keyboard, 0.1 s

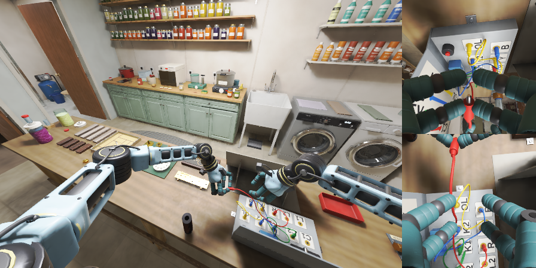R 223 496 303, -36 90 23, 44 -6 89, 27, tips 19 -22 131, 19 22 131, -19 22 131, -19 -22 132. L 116 556 337, 52 80 -32, 52 0 85, 4, tips 19 11 109, 19 -10 109, -19 -11 109, -19 11 109. Base. Camera 730, 0 59 81, 100 0 0

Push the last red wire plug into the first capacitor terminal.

R> a14 r2 w3 i2 j4
